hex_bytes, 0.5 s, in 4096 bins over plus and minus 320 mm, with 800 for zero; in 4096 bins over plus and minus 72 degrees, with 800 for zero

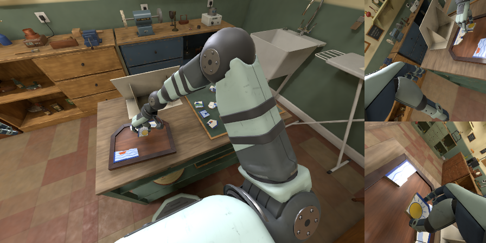R -186 488 314, -2 100 1, -99 -1 -14, 28, tips 13 12 104, 13 67 105, 5 38 52, -8 36 47. L -486 290 134, 0 100 1, -15 1 -99, 81, tips 13 10 103, 18 -89 104, 3 -90 105, -11 -90 102. Base. Head -21 53. Camera 564, 0 80 61, 100 0 0

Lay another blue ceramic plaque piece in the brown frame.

71EA328287D97ECB74D7F8008008008008008008008008008008008007FE802801800800800000800800800800800800800800800800800800800800800800800
